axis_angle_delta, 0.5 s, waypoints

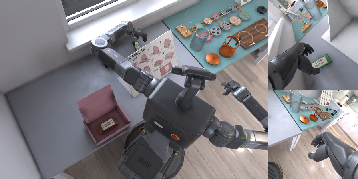R 403 -159 160, -2 14 -99, 99 16 0, 32, tips 15 24 125, 21 71 126, 4 70 125, -12 71 122, -27 73 109. L 424 519 83, 0 0 -100, -88 47 0, 69, tips 15 -5 125, 21 -89 126, 4 -89 125, -13 -89 121, -27 -90 109. Base. Camera -483 -31 1428, 38 23 -89, 60 -80 5

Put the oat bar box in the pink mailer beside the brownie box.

right position: 0.0 0.0 0.0; gripper: 3.2; thumb: 0.0 0.0 0.0; index: 0.0 0.0 0.0; middle: 0.0 0.0 0.0; ring: 0.0 0.0 0.0; little: 0.0 0.0 0.0
left position: -0.1 0.0 -6.5; rotation: 0.04 0.04 -1.00 1.2; gripper: 7.0; thumb: 0.0 0.1 0.0; index: 0.0 0.0 0.0; middle: -0.1 0.0 0.1; ring: 0.0 0.0 0.0; little: -0.1 -0.2 -0.1
base: 0.0 0.0 0.0
